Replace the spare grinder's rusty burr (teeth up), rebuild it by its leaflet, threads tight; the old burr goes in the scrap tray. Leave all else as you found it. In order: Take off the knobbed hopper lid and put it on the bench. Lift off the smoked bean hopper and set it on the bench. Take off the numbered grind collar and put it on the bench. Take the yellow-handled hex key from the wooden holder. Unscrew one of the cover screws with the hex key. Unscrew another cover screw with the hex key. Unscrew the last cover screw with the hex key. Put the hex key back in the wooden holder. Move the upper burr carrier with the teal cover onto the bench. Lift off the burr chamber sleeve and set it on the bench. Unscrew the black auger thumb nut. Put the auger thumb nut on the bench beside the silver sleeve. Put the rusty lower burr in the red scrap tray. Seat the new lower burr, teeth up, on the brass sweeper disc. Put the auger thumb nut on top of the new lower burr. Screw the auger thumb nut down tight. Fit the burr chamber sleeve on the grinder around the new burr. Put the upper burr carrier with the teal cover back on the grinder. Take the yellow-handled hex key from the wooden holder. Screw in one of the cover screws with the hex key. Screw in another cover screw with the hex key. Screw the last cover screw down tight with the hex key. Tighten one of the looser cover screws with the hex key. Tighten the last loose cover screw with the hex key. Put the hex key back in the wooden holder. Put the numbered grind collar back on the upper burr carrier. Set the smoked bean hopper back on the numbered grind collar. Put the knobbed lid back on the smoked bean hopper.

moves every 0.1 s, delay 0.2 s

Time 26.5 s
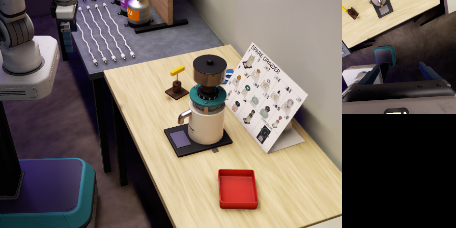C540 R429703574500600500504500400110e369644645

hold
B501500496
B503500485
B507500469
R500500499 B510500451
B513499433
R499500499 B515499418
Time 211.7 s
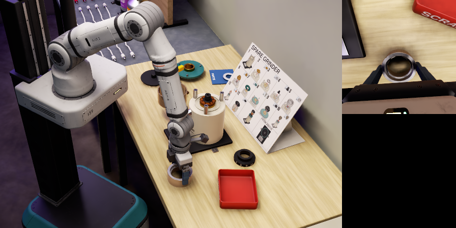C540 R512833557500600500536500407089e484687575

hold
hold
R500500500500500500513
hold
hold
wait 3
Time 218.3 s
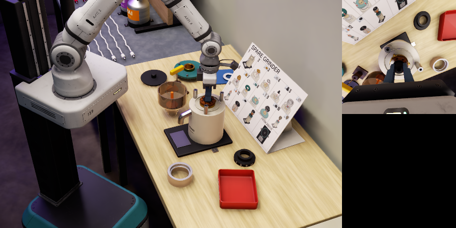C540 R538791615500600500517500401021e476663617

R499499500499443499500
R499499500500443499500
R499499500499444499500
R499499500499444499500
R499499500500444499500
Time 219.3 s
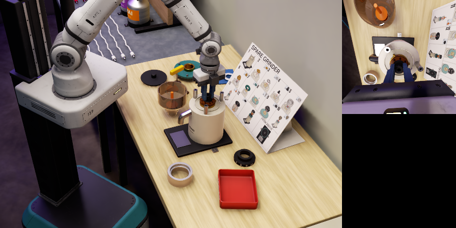C540 R538790615499600500584500555021e476663617

R500499500500467499500
R500499500500488499500
hold
hold
hold
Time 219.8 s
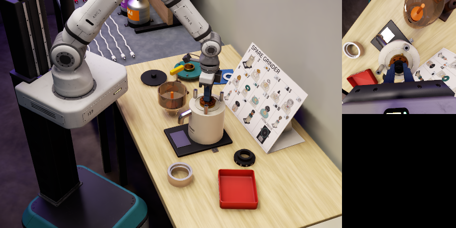C540 R538790615499600500528500596021e476663617

hold
hold
R500498500
hold
hold
R500498500500500499510
R500498500500500499509
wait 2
R500500500500512500500
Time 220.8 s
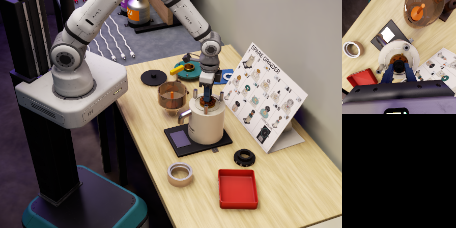C540 R538790615500600500528500596030e475663618

R500500500500534500500
R500500500500550500500
R499500500500556500500
R500500500500557500500
R500500500501556500500
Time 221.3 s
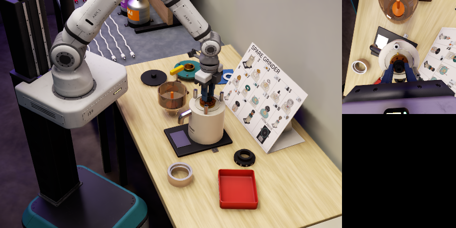C540 R538790615500600500579500561030e475663618

R500500500501556500500
R500500500500556500500
R500500500500556500500
R500500501500557500500
R499499500500557500500
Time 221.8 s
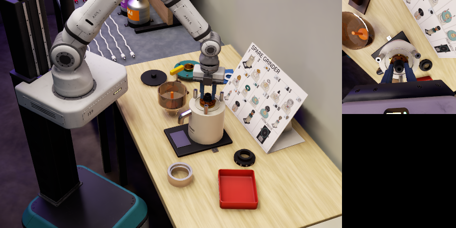C540 R538790615500600500596500472030e475663617

R499499500500556500500
R500500500501556500500
R500500500501556500500
R500500500500556500500
R500500500500556500500
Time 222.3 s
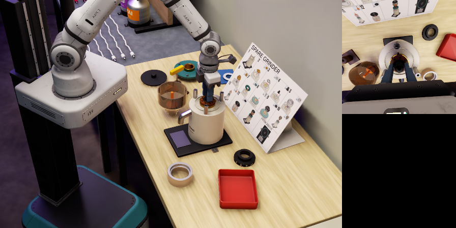C540 R538790615500600500524500403030e475663618

R500500500500556500500
R500500500500557500500
R500499500501557500500
R500499500501556500500
R500500500500556500500
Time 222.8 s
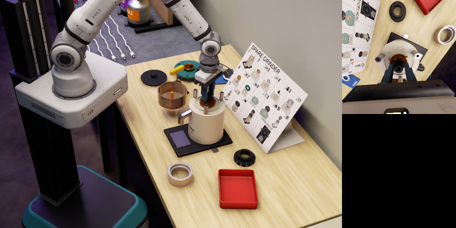C540 R538790615500600500422500438030e475663618

R500500500500556500500
R500500500500556500500
R500500500500556500500
R500500500500557499500
R500500500500557499500
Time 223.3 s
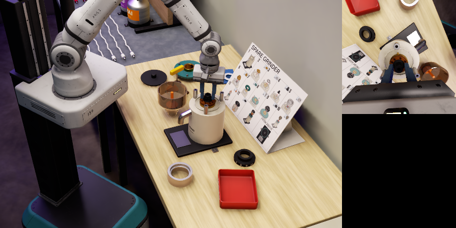C540 R538790615500600500403500526030e475663617

R499499500500556500500
R500499500501556500500
R500500500500544500500
R500500500500522500500
hold
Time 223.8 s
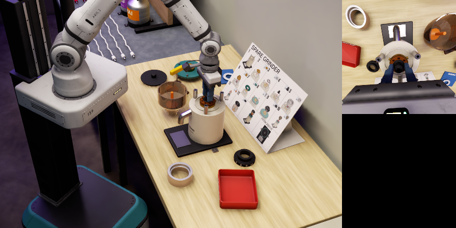C540 R538790615500600500472500596030e475663617

hold
R500500500500499500470
hold
R499500500500500500500
hold
hold
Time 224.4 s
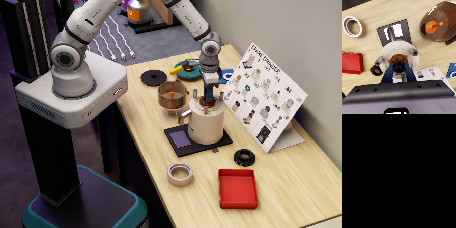C540 R538790615500600500482500598027e475663618

hold
R499499500500488500500
R499499500500466500500
R499499500500449500500
R499499501500444500500
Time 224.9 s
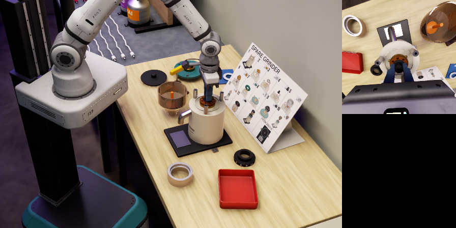C540 R538790615500600500476500597021e475663617

R499499501499443500500
R499499501499443500500
R499499501499444500500
R499499501499444500500
R499499501499443500500
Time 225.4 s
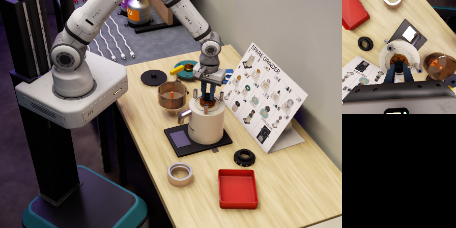C540 R538790615500600500406500533021e475663617

R499499501499443500500
R499499501500443499500
R499499501500443499500
R499499501500443500500
R499499501500443500500
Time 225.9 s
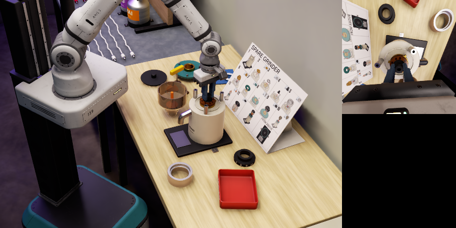C540 R538790615500600500423500436021e475663617

R499499501500443499500
R499499500500444499500
R499499500500444500500
R499499500500443500500
R499499500500443500500
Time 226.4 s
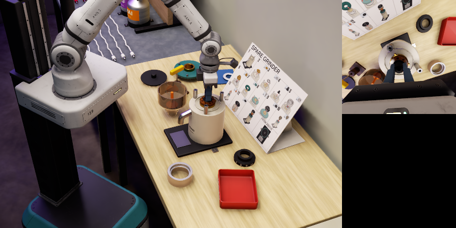C540 R538790615500600500517500401021e475663617

R499499500499444500500
R499499500499444500500
R499499500499443500500
R499499500499443500500
R499499500499444499500
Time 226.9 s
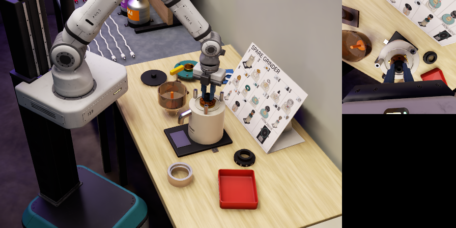C540 R538790615500600500597500475021e475663617

R499499500499444499500
R499499500499443499500
R499499500499443499500
R499499500500444499500
R499499500500456500500
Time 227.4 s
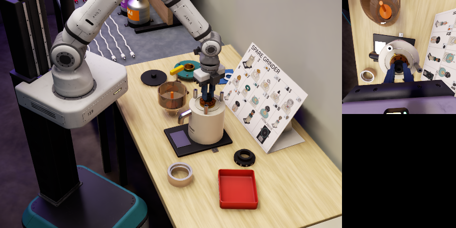C540 R538790615500600500578500563021e475663617

R499499500500478500500
hold
hold
R499499500500500500510
hold
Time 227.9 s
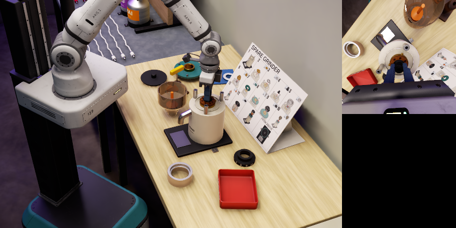C540 R538790615500600500527500596021e475663618

hold
hold
R501500500500504500500
R500500500500523500500
R500500500500544500500
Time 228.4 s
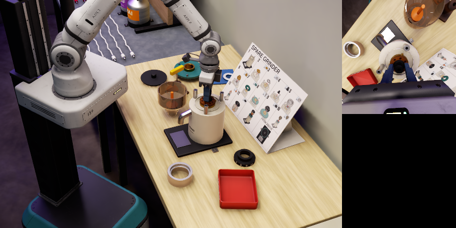C540 R538790615500600500528500596031e475663618

R500500500500555500500
R500500500500556500500
R500500500500556499500
R500500501500556499500
R500499501501556500500
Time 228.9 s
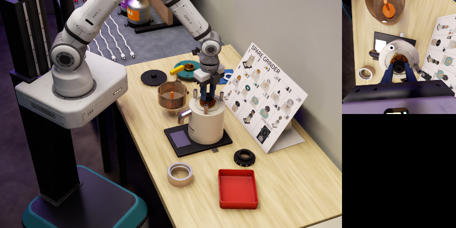C540 R538790615500600500590500543031e475663618

R500499500501557500500
R500500499500557500500
R499500500500556500500
R500500501501556500500
R500500500501556500500
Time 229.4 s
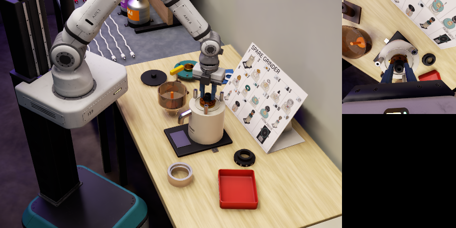C540 R538790615500600500588500452031e475663618

R500500499500556500500
R500500500500556500500
R500499501501557500500
R500499500501557500500
R500500499500556500500
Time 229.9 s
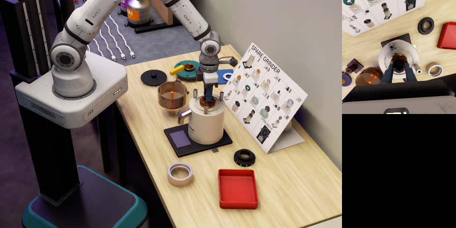C540 R538790615500600500494500400031e475663618

R500500500500556500500
R500500501501556500500
R500500500501556500500
R499500500500556500500
R500500500500556500500
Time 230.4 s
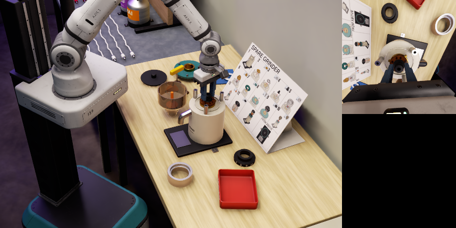C540 R538790615500600500411500455031e475663617

R500499500500557500500
R500499500500557500500
R500500500500556500500
R500500500500556499500
R500500500500556499500
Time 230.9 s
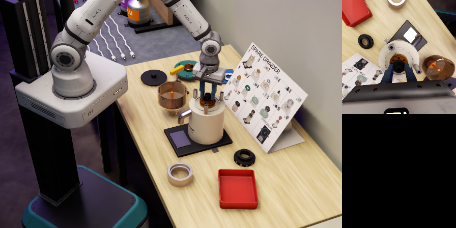C540 R538790615500600500411500546031e475663618

R499499500501552500500
R500500500501533500500
R500500500500513500500
hold
R500499500500500500469
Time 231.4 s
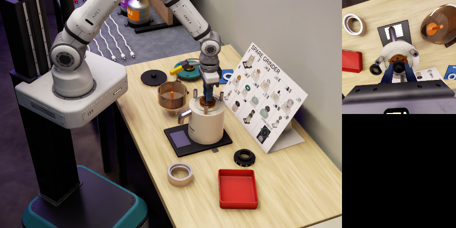C540 R538790615500600500481500598031e475663617

R500500500
R500500500
hold
hold
hold
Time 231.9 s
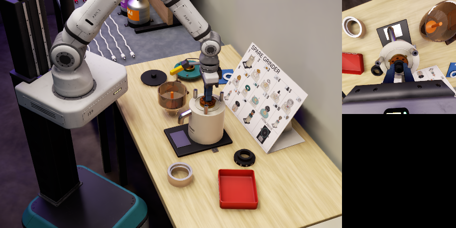C540 R538790615500600500483500599022e475663617

R500500501500496500500
R500500501500477500500
R500500501500456500500
R500500501499445500500
R500500501499443500500
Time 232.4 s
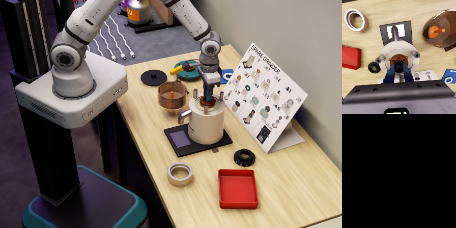C540 R538790615500600500461500592021e475663617

R500500501499443500500
R499500501499443500500
R499500501499443500500
R499500501499443500500
R499500501499443500500
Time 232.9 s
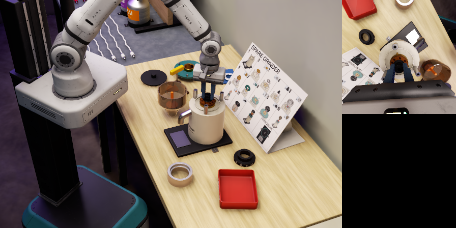C540 R538790614500600500401500514021e475663617

R499500501499443499500
R499500501500443499500
R499500501499443499500
R499500501499443499500
R499500501500443500500
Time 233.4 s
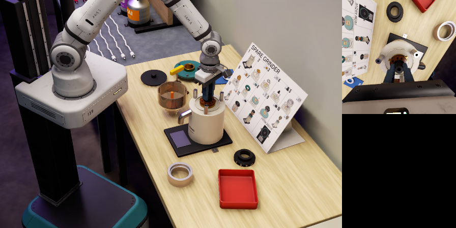C540 R538790614500600500447500415021e475663617

R498500501500443500500
R498500501500443500500
R498500500500443500500
R498500500500444500500
R499500500499444499500
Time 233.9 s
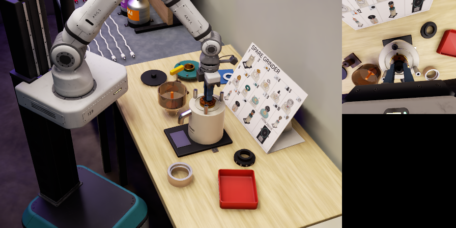C540 R538790615500600500537500407021e475663617

R499500500499443499500
R499500500500443500500
R499500500500443500500
R499500500499443499500
R499500500500444499500
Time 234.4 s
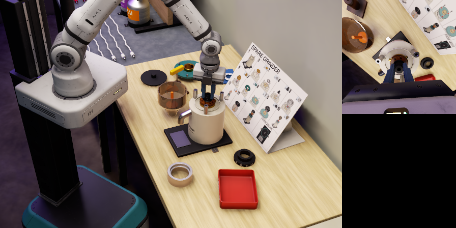C540 R538789615500600500599501485021e475663618

R499500500500444499500
R499500500499444499500
R499500500500444499500
R499500500500447500500
R500500500500466499500
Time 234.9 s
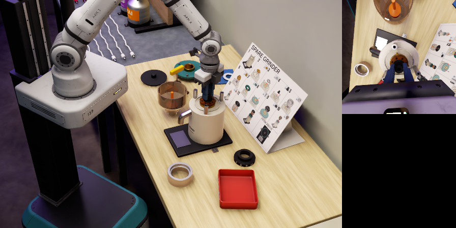C540 R538789615500600500563500578021e475663618

hold
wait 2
R500500500500500499510
R500500500500500500509
hold
R500500500500500499500
